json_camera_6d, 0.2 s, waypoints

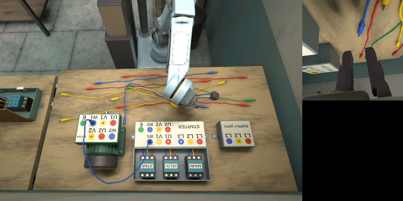R 184 18 742, 52 29 81, -12 -91 40, 17. Base. Camera 779, -4 -40 -92
{"arm": {"position": [0.184, 0.018, 0.742], "rotation": [-0.848, 0.305, 0.434, -0.121, -0.908, 0.402], "gripper": 0.017}, "base": [0.000, 0.000, 0.000]}

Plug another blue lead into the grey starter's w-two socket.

{"arm": {"position": [0.192, 0.017, 0.754], "rotation": [-0.788, 0.253, 0.562, -0.007, -0.915, 0.403], "gripper": 0.017}, "base": [0.000, 0.000, 0.000]}
